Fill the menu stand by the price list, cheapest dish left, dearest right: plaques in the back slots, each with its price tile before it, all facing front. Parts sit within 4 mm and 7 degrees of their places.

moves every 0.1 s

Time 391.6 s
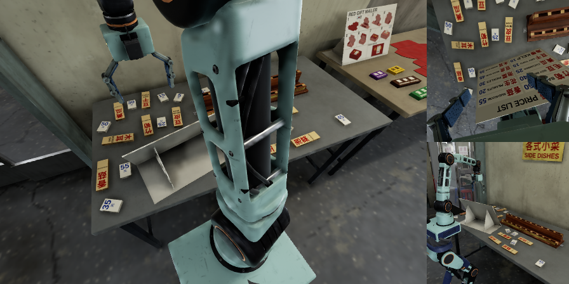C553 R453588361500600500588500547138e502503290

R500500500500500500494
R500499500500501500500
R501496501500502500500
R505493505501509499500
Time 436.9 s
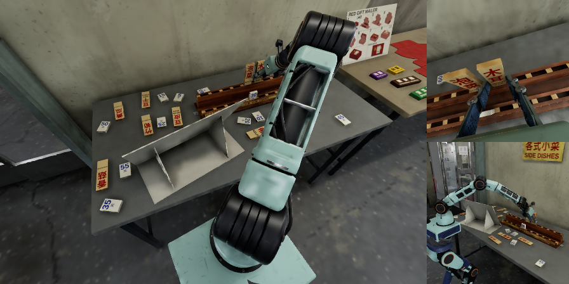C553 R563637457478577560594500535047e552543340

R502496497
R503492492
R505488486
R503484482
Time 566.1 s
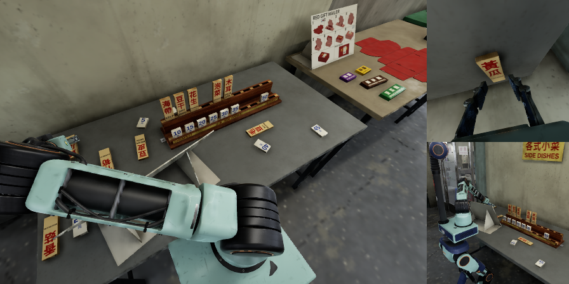C553 R346657368462564567413501451059e432562280

hold
hold
R500506501499499500500
R500511501
R500512501499499500500
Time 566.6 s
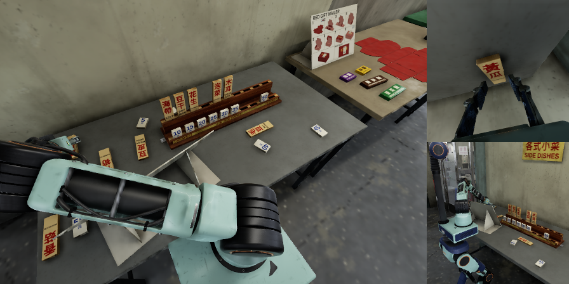C553 R346659369462564566413500450059e432563281

R500508500
hold
R500501500
hold
R500500500500500500471
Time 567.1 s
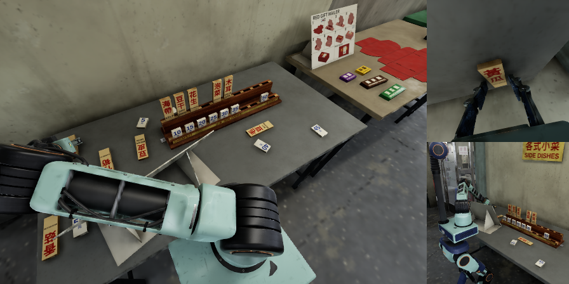C553 R346662369461565566414500449059e431564281

R500500500
hold
hold
hold
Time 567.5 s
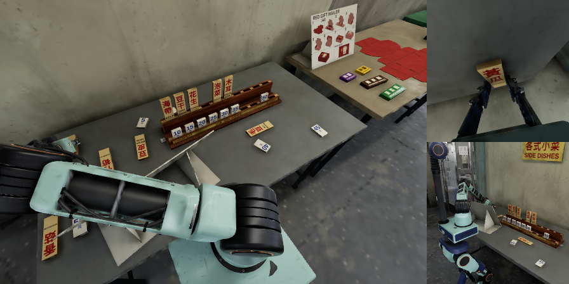C553 R346662369461565566414500449041e431564281

hold
hold
hold
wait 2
R500497500
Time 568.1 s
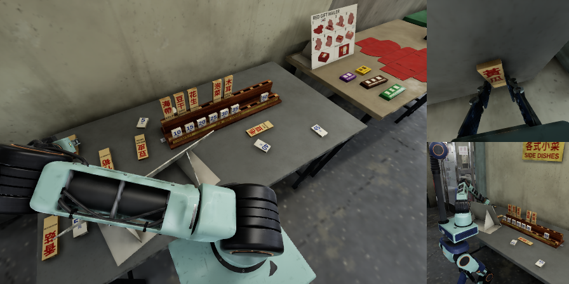C553 R346662369461565566414500449041e431564281

R500492500
R501482500
R505473500498503500500
R519465500491512498500
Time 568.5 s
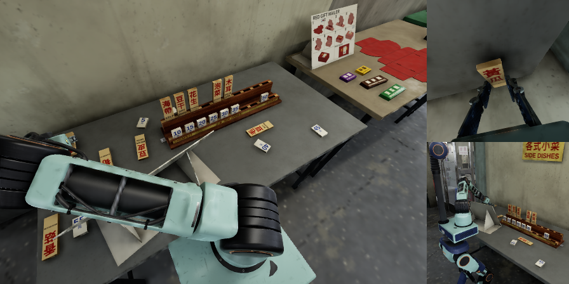C553 R347656369462565566414500450041e434558282

R534461498484521496500
R548461497477527496500
R556466496473530498500e529466532
R561472497472532500500e532469529
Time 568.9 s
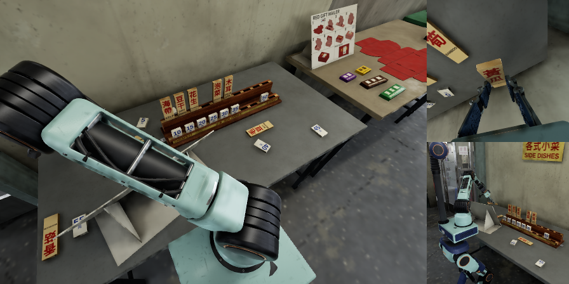C553 R366639368487584553401493487041e446541295

R562476497473532503500
R562477500475532505500
R563478501476531508500
R563480502478531510500
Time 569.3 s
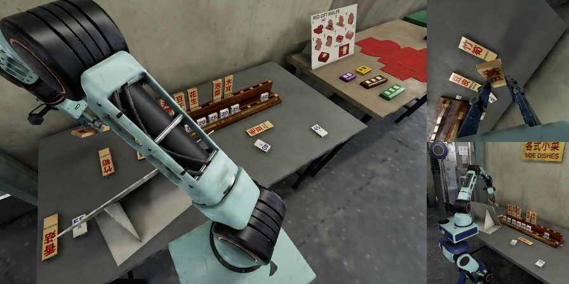C553 R392628367496597522408488536041e463527306

R563481504480531512500
R562482505482531513500
R562483507484531514500
R561483508486531515500
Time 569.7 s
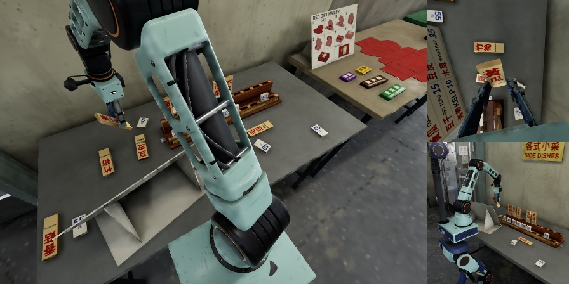C553 R419620369481598502437486576041e485514308

R561484510488531516500
R561485512490532516500
R562486514492532517500
R561486516495532517500
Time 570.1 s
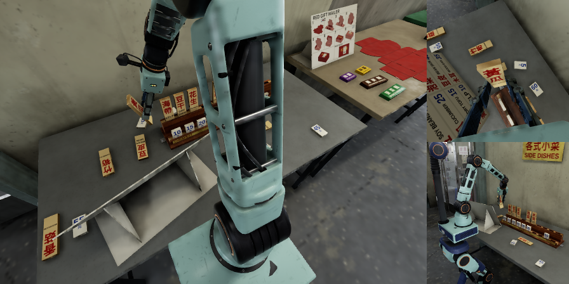C553 R445614373457590503483489598041e505506301

R562487519496534517500
R561489521498534516500
R561491524499535516500
R560494527501536515500
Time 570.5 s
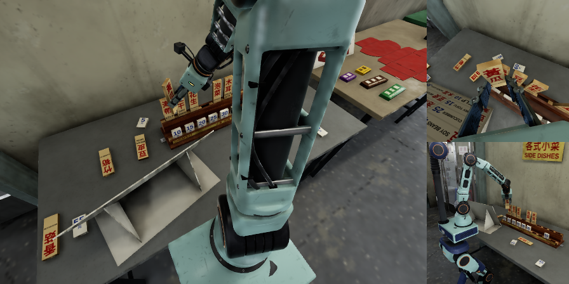C553 R472609382443577527536494593041e515502292

R558498531503537515500
R552506534503535513500
R545515536503532510500
R531527535501525506500e497509531
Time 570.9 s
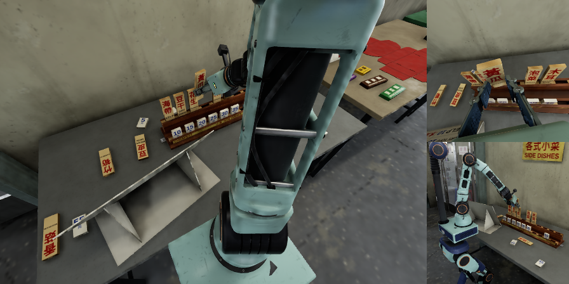C553 R495611396451565558578502563041e519503294

R518535530500517503500
R505535523500510501500
R499529515
R496518507
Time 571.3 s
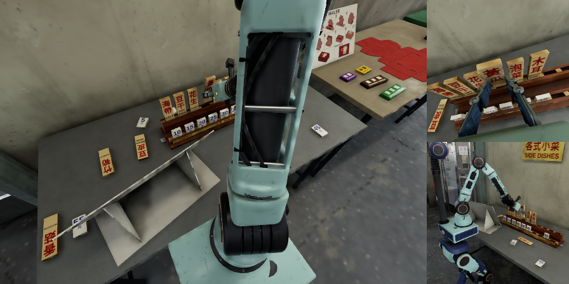C553 R500625406459564566587505549041e517508310

R496510504
R498504501
hold
R499500500
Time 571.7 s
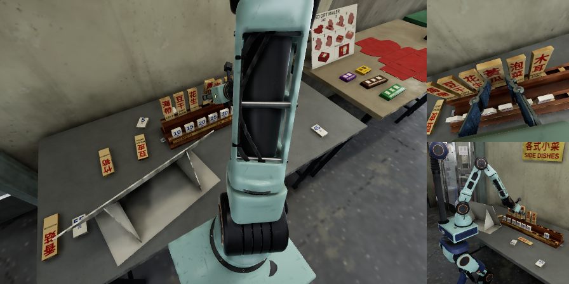C553 R499628406460564566587505549041e516510313

hold
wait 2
R496503503499500500500
R493506506
R494507506499500500500
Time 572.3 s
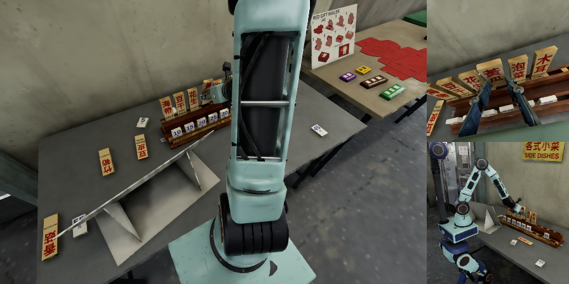C553 R498628408459564565587505549041e516511314

R497507503
R499507501
R500509499
R504507498
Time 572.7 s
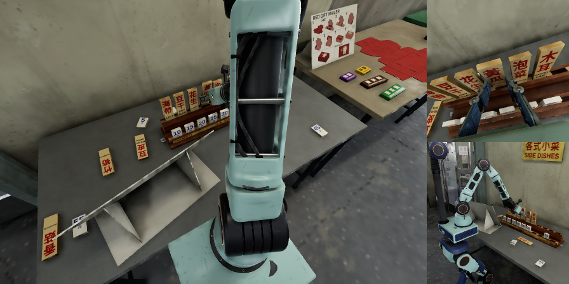C553 R497633408459565565587505549041e515512317

R506504498
R503504499497501497500
R498505502493501493500
R495503504492500491500
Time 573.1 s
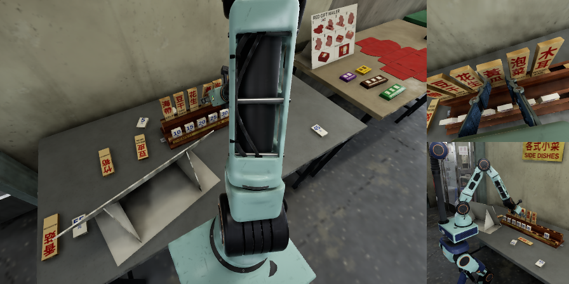C553 R498634408461567563587504549041e514512317

R495503504493500493500
R496505503495500496500
R497505503497500497500
R498504502
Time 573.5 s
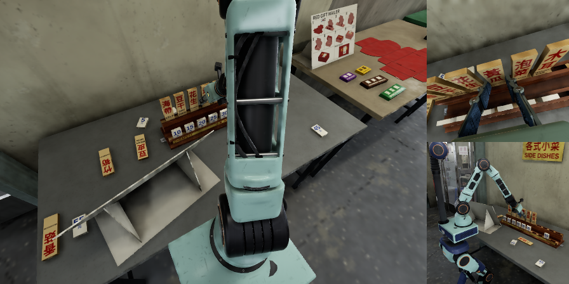C553 R496636410469577556588501548041e513512317

R499502501
R499502500
hold
hold
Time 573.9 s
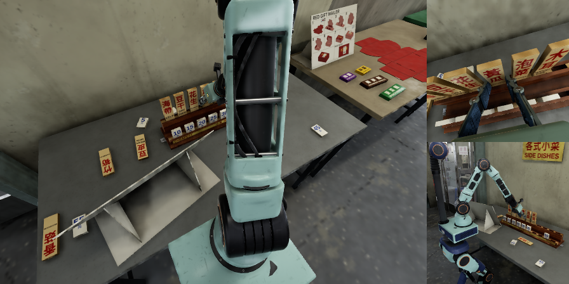C553 R496637410469577556588500548041e513513318

R500500500500500500500
hold
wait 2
R500500500500500500510
R500500500500500500506
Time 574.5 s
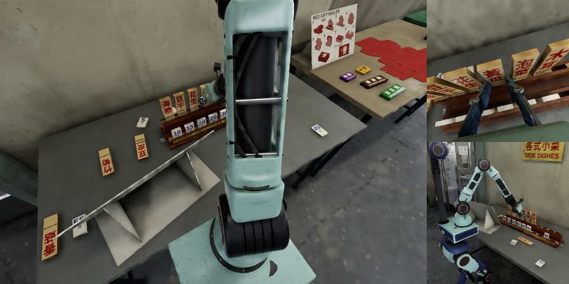C553 R496637410469577556588500548042e513512317

hold
hold
hold
R501499499
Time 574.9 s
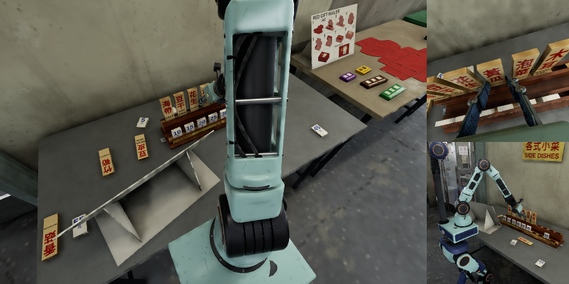C553 R496637410469577556588500548047e513512317

R502497496500500501500
R505492490
R508487486
R510486484497500501500
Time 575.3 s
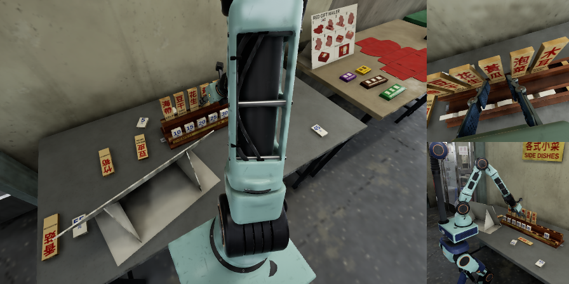C553 R498633406469576556588500548047e514510313

R511489485494501502500
R518496487491505503500
R526503489487510503512
R537507490485518502500
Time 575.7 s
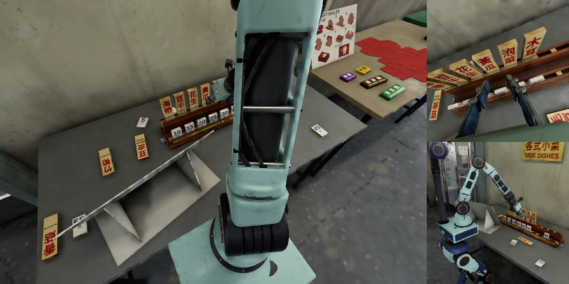C553 R506631400470582549591510540050e516508308

R543508490486525502500
R547508490488531501500
R548509490490534500500
R546511490491536500500
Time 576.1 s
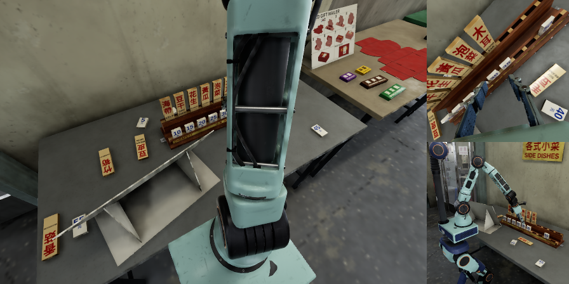C553 R525634396488590543599515496059e513508308

R545513491492537499500
R543516491492538498500e466514520
R540519491492539497500
R534526493493540495500
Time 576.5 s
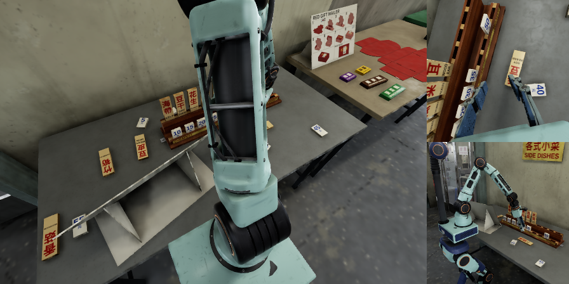C553 R544640391510594532581510443059e501513316

R527533494494539494500
R516533496496529494500
R507529498498517496500
R502521498499509498500
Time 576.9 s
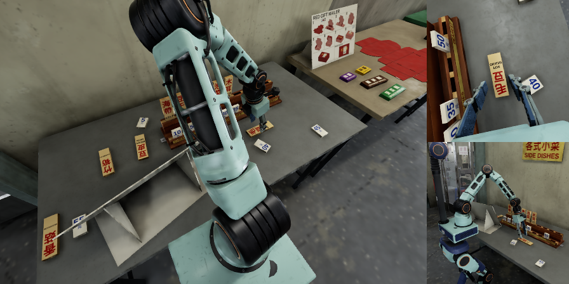C553 R552652389527594518552501415059e485530330

R500511499
R498504500
R499501500500500500500
hold
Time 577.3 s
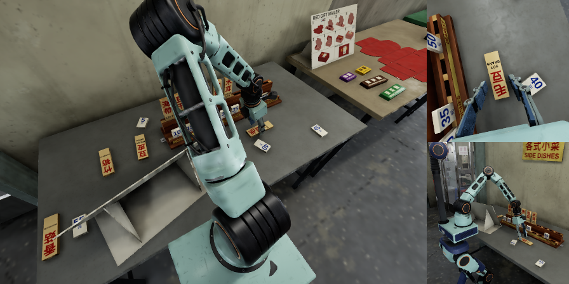C553 R552657389529594516547500412059e483533332

hold
hold
R502506501
R503512502501500499500
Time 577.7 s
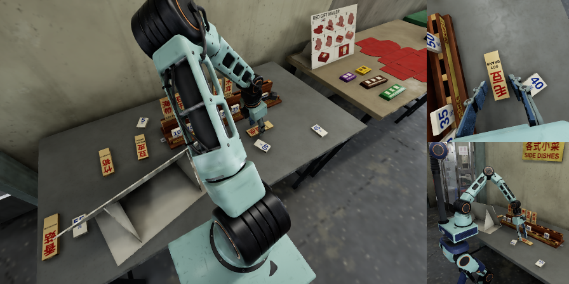C553 R552657389529594516547500412059e484533333

R502512502
R501508500
R500504500
hold
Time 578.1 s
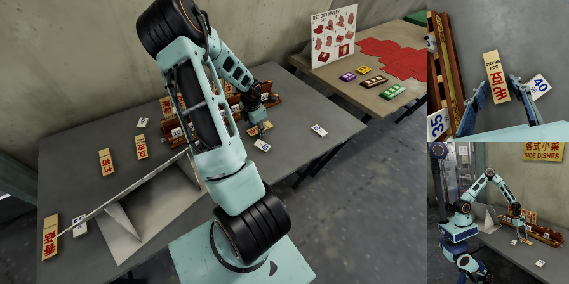C553 R553661389530594517547500412059e484535335

hold
R500500500500500500471
hold
hold
hold
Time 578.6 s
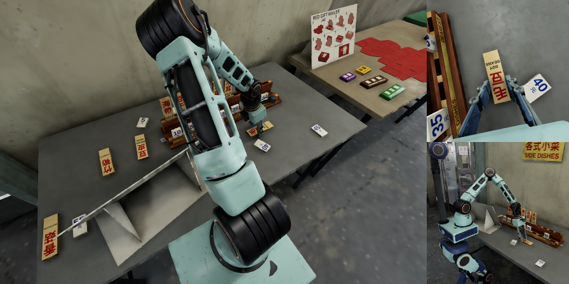C553 R553661389530594516547500412041e484535335

hold
hold
hold
hold
R500497500
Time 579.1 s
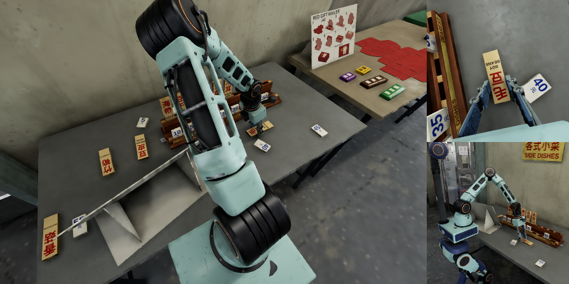C553 R553661389530594516547500412041e484535335

R500492500
R499482501500500501500
R497474504500501503500
R490465512498506514500e511488494
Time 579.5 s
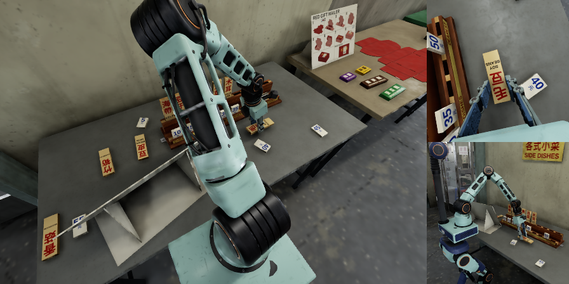C553 R552656390529594517547501412041e484531331

R483457521497512526500e528488502
R482456525498519533500
R483458526500524537500
R485460528502526538500
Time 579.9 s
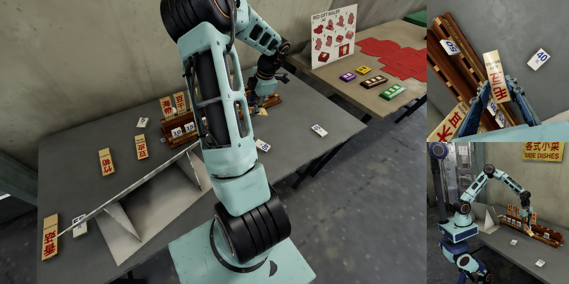C553 R545636400489599513518514403041e499527333

R488462528504526537500
R491465529507527537500
R493467529509528537500
R496470529511528535500
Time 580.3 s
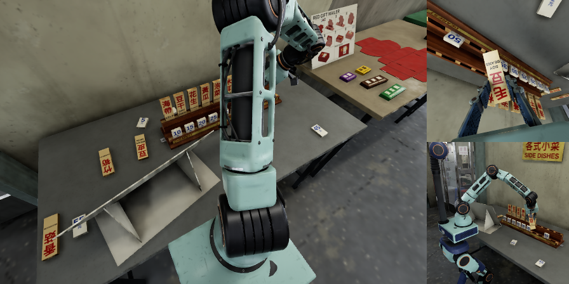C553 R540622412449579533469520407041e517527336

R498473528513529534500e524498497
R500479527515529533500e519500499
R501486525516530532500e517504502
R501499521514526529500
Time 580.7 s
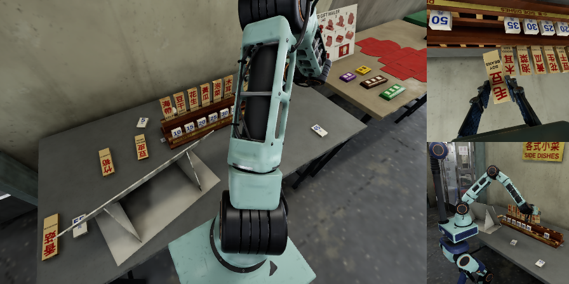C553 R540612424442540571426511433041e526527335

R499510517512522526500
R497519512507513518500
R495522507501505509500
R496516503499501504500
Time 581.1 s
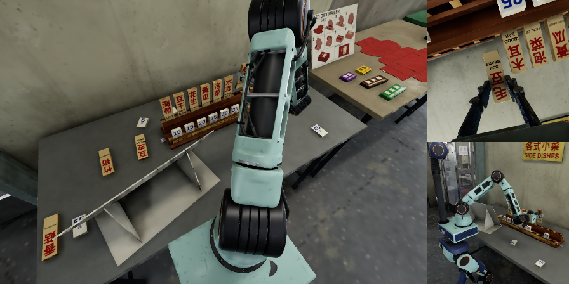C553 R538619429450517585413495450041e531535341

R498508501
R499503500
hold
hold
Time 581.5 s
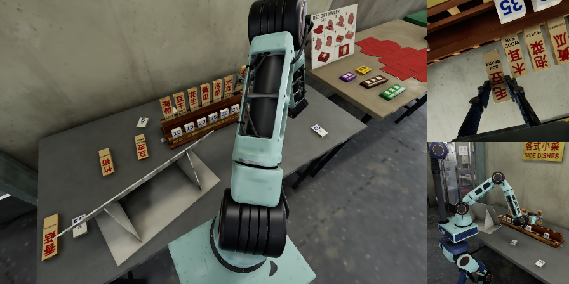C553 R538621430450516585413494451041e531536343

hold
hold
R499507500
R499514500499500499500
R499515500
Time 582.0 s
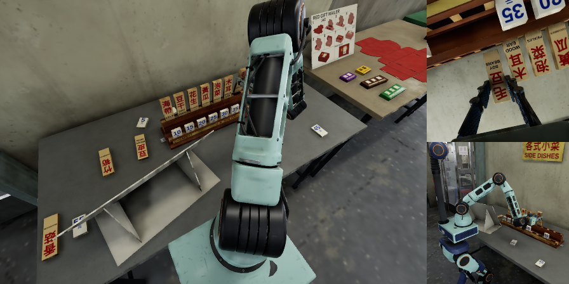C553 R537625429451518585413495451041e531538344

R500511499
R504507498
R506504497499500500500
R503502499497500498500
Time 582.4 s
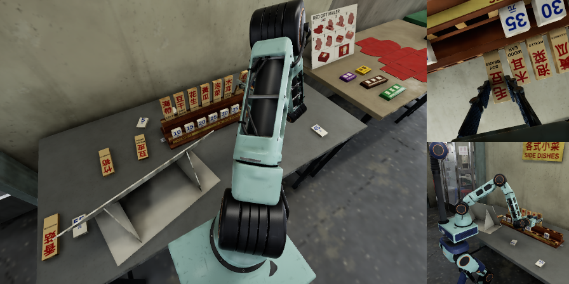C553 R538627429450517585413494450041e533540345

R499503502495501495500
R496505504493501492500e482489495
R494508505492501491500
R495511505492501493500
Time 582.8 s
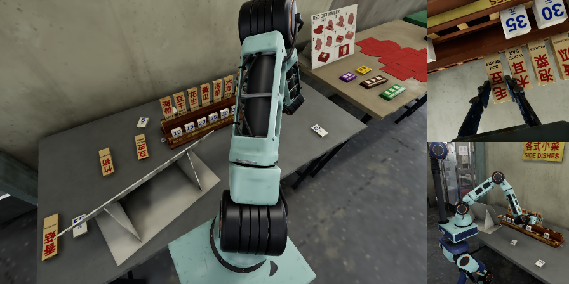C553 R536629431453530583413499451041e527536343

R497508504494501496500
R498504502497500497500
R499504500
R500503500500500500500
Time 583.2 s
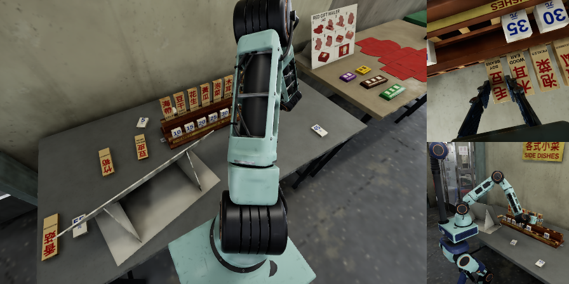C553 R535631432454535582413500451041e524536343

hold
R500500500
hold
R500500500500500500510
R500500500500500500506
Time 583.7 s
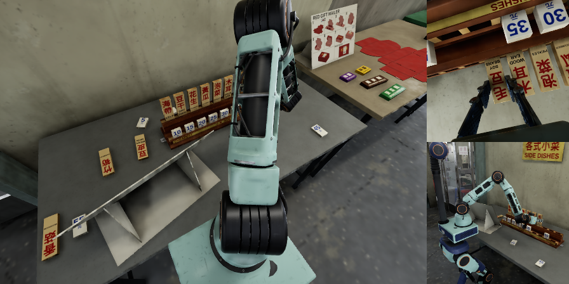C553 R535631432454534582413499452043e525536343

hold
hold
hold
hold
